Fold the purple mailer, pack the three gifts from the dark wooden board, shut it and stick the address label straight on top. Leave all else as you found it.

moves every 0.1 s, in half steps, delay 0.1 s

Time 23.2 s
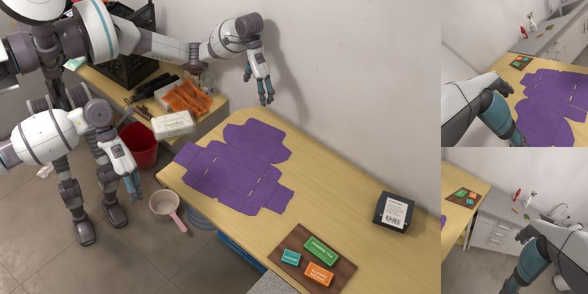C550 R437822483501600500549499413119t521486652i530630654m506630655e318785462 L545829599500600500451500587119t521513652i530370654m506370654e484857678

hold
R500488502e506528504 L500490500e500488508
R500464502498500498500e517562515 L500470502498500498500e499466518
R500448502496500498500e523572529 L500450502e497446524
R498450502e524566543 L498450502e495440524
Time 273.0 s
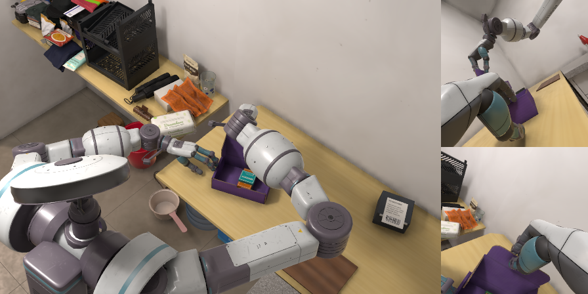C550 R534831549507598519532479592000t521548654i530566655m506567655e580775414 L497880541569568477435573522062t522482653i530402655m506398655e342849522

R502504492532500490500t506539480i499472486m501486493 Lm500517497
R502504494537500488500 Li500503499
R502508496537500486500e508556466 Lm500518497
R500514496537500486500e506560466 Lm500518497
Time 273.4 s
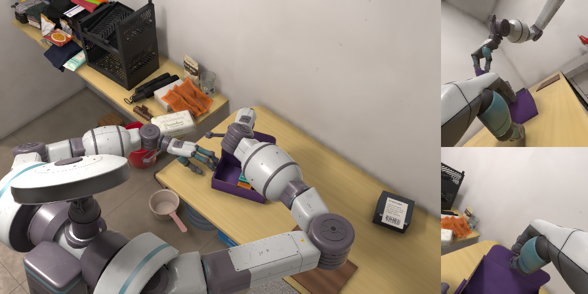C550 R534831548513592537530461587000t522550653i530566655m506567654e582783408 L498880541569568477436573523061t522482653i530402655m506399655e342849522

R500520492537500486500e502568466 Lm500518497
R497528486537500488500e500578464
R497536484537500488500e496584464 L504522500i501501500m500519497
R497544486537500488500e490588466
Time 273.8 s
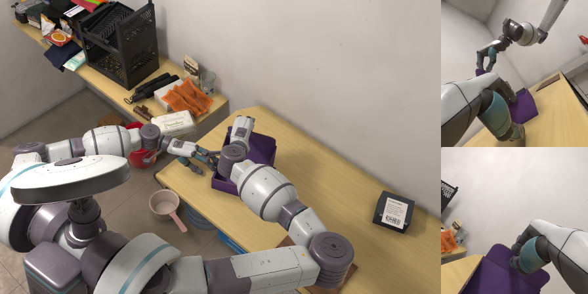C550 R533832546521577560525437573000t522551652i530567655m505568655e583795401 L498880541569568477435573523061t522482653i530403654m505399655e343849522

R497550486535500488500e487586471 Li500498501
R497556486529500489500e485578475 Lm501520497
R498550490522500491500e487560483
R502530500512500495500 Li499498500m502521496
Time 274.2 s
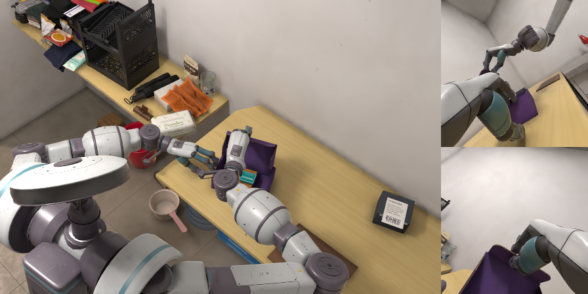C550 R532837542527558577519418554000t522551652i530567655m505568655e581811394 L498880540569568477435573522061t522482653i530404655m505399655e342849522

hold
R504514508 Li499497500
Lm501522495
R502516506t502523491i499484494m501492497 Li500496500m501522495
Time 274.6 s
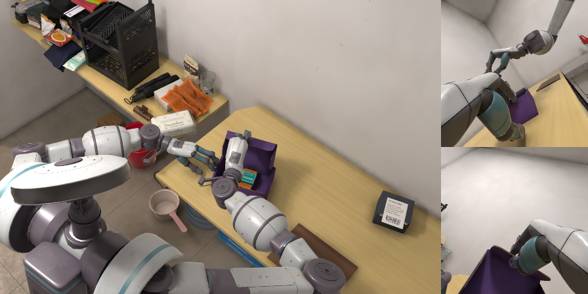C550 R532839542528552581517414549000t522550653i530567655m505567654e580815393 L498880541569568477436573523060t522482653i530403654m506399655e342849522

R500518506498500500500t500502500i500498500m500499500
R498526504502500500500t500499500i500501500m500501500 Lm501523495
R496534500504500500500
R496540498504500498500t500500499i500500499m500501499 Li500495501
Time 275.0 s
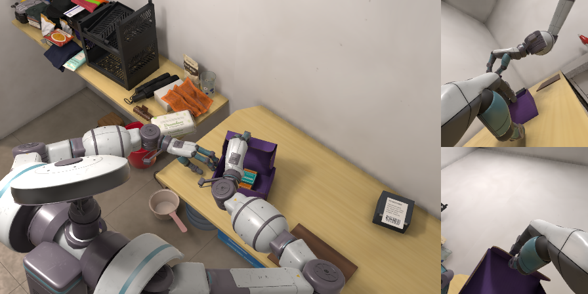C550 R531840541528550582516414548001t521547654i531568656m505568655e580817393 L498880541569568477436573523060t522482653i530404654m506400655e342849522

R498540500504500498500i500499499m500500499 Lm501523495
R500542504502500500500t501498499i500501499m500502499e492518502
R502538508t501495499i499505498m501504499e494512506 Li500502500
R502530508494500502500t501492498i499508497m501506498e498502504
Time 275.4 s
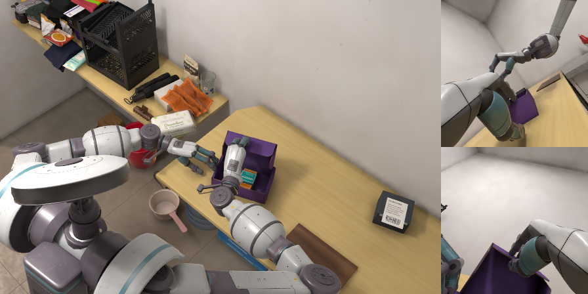C550 R531846540530546584515411544011t521543654i531574656m505576656e578821392 L498880541569568478435573523061t522482653i530399655m506403654e343849522

R502516504486500505500t500488499i499511497m502508498e504490500
R500498500480500509500t500487500i499514498m502510498e512472499
R500486496475500511500t499489501i500511500m501512498 Lm500519496
R498478496471498511500t500490501i500509502m501513499
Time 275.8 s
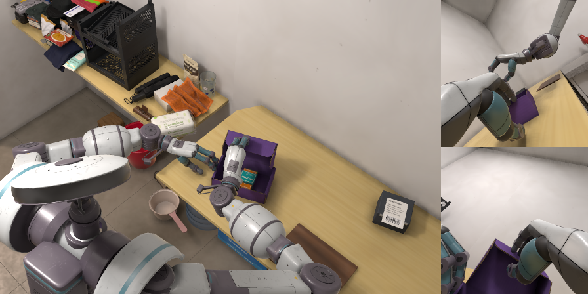C550 R531848540529552580517415550034t522532652i530585653m506588654e579820393 L498880541569568478435573523060t522482653i530401655m506403654e342849522

R500472498469498512500t500490501i500508502m500513499
R502472502469500512500t500489500i500511501m499508501
R504472508470500509500t500489500i500513500m499506501e513434521 Lm501518497
R507476516472500509500t500490500i500512500m499504502e509434528
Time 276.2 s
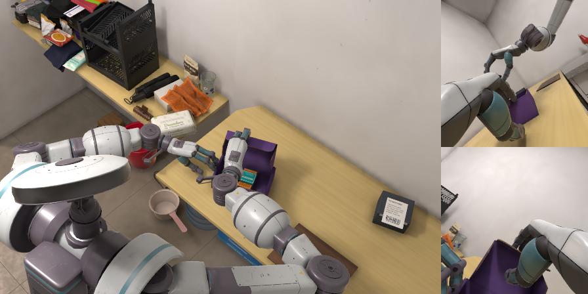C550 R530843538523570568523429566060t521520653i530598655m507603653e582809394 L498880541569568478435573523060t522482653i530401655m506403654e342849522

R509480526472500509500i500505500
R512490531474500509500i501500500 Lm500517497
R512504535476500509500i500498500
R512516533478500509500
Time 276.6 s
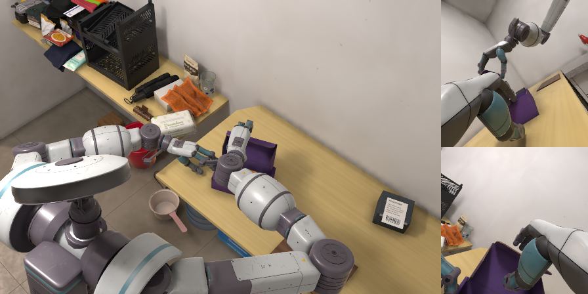C550 R531839542519583553527444578077t521510653i530608655m506606655e583797400 L498880541569568478435573523060t522482653i530401655m506403654e342849522

R514522531478500507500 L502524500
R509526520480500507500 Lm500517497
R500530496482500507500e499482512
R491526470482500507500 Lm500516497
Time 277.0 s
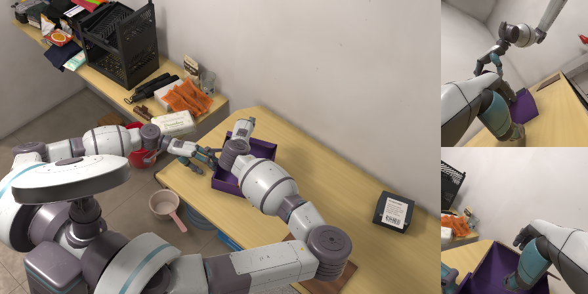C550 R533843547514591540530458586077t521510653i530607655m506607655e582792407 L498880541569568477435573523060t522482653i530401655m506403654e342849522

R486514455482500507500
R484508449478500507500
R483506447476500507500
R483508447472500509500e504466492 Lm500515497
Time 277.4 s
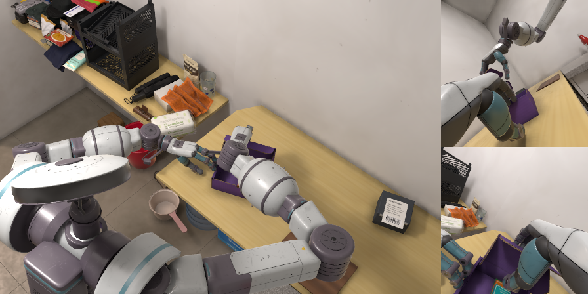C550 R530847538509596528531471590077t521510653i530607655m506607655e583789405 L498880541569568477435573523060t522482653i530401655m506403654e342849522

R482512449469500512500i500499500m500499500e502464498
R484514455467500512500i500498500m500498499
R486520463469500512500 Lm500515498
R491524474472500509500m500497499
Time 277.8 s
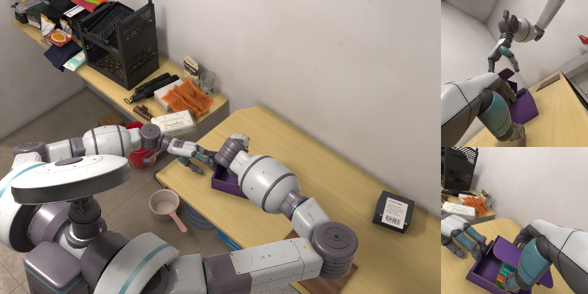C550 R526848526503600508533492594078t521510653i530608655m506608655e584782404 L498880541569568477435573523060t522482653i530401655m506403654e342849522

R497526488476500507500
R504526504482500507500i500498500 Lm500515498
R509528520488500505500
R509524524492500502500i501500500m500499501 Lm500515498
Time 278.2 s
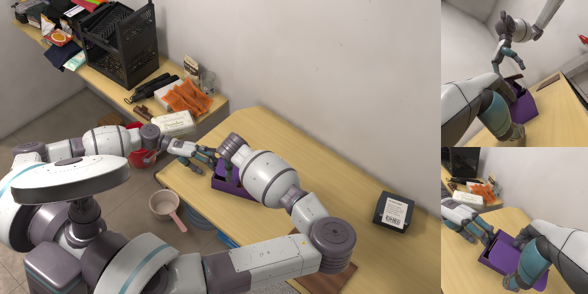C550 R524853522497600491533509594076t521510653i530606654m506606654e583781407 L498880541569568477435573523060t522482653i530401655m506402655e342849522

R507516516i500501500
hold
Rm501500501 Lm500515497
hold
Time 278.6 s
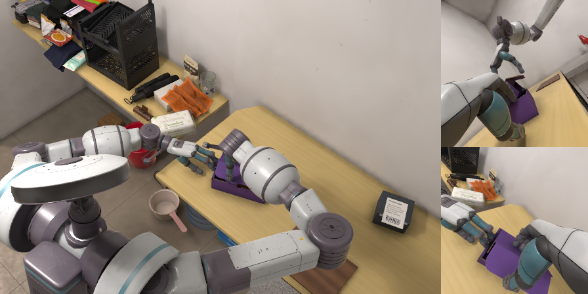C550 R525855524496599488532512594076t521510653i530606654m506605654e582782410 L498880541569568477436573523061t522482653i530401655m506402655e342849522

R504510508
R509522520496500502500e495502516
R511530525498500500500m500501500e495506518 Lm501514498
R509526522508500498500m499501500e498512504
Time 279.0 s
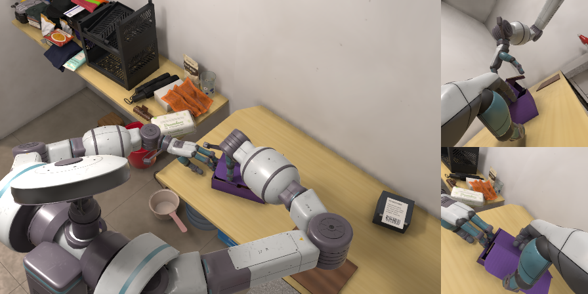C550 R526857525496599488532513594076t521510653i530606654m507605655e581783411 L498880540569569478435573523060t522482653i530401655m505402654e342849522

R507522512514500497500
R506518510514500497500
R507518512512500495500
R505518516510500496500
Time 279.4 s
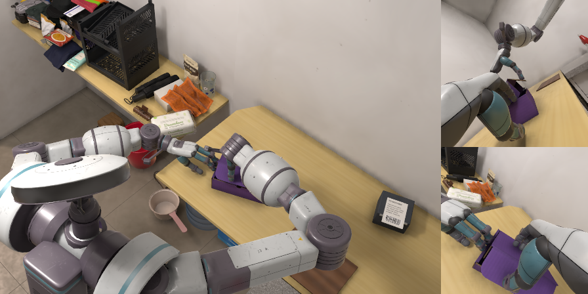C550 R527861529498600494532506594077t522509653i530606654m506606655e581785411 L498880541569569478435573523061t522482653i530401655m506401654e342849522

R507520518508500498500t499502500
R507518520
R507516518504500500500t500503500 Lm500515497
R507516514506500498500t500504500
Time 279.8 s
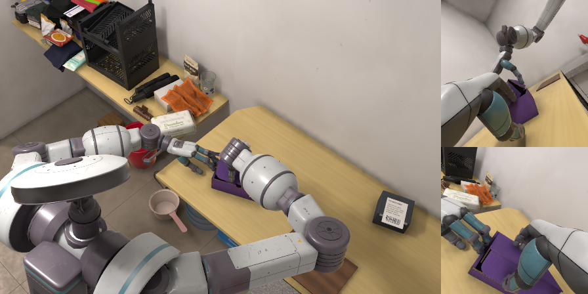C550 R528864532500600499532501595078t521508653i530606654m506606655e581788411 L498880541569569478435573523061t522482653i530401655m506401654e342849522

R504518508510500498500 Lm499515497
R502518502512500495500t500505500
R502518498514500495500t500506500
R502518496514500495500 Lm500515498
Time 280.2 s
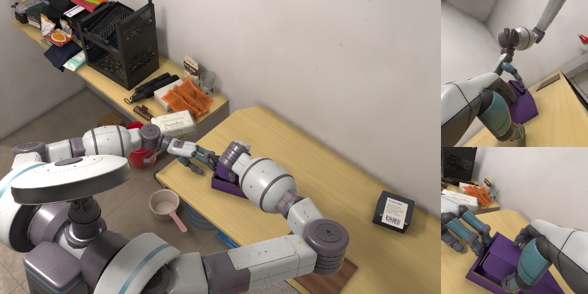C550 R528867533502600505532495594079t521507653i530606654m506606655e581791410 L498880540569569477435573523061t522482653i530401655m505401654e342849522

R500516496512500497500t501506500
R502512500e502506492 Lm501515498
Rt501506500
Rm500498500
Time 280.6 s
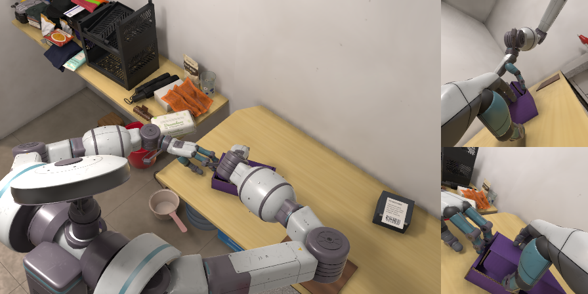C550 R528868532504599513532486594078t521509653i530606654m506608655e582795407 L498880540569569478435573523061t522482653i530401655m505401654e342849522

hold
hold
Rm500498499 L502512500e499482514
L500502502
